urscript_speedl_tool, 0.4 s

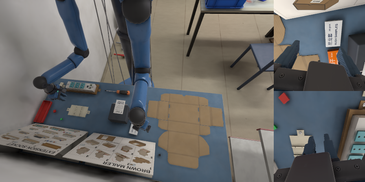R -619 839 388, 0 100 1, -4 -1 100, 24. L -61 814 168, 0 100 0, -87 0 50, 94. Base. Camera 921, -9 89 44, 99 10 0

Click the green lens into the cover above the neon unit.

speedl(in_tool([0.047, -0.219, 0.004, 0.00, 0.00, -0.32]), a=5) # right
rq_move(190) # right
speedl(in_tool([0.000, 0.000, 0.000, 0.00, 0.00, 0.00]), a=5) # left
rq_move(0) # left
set_base([0.000, 0.000, 0.000])
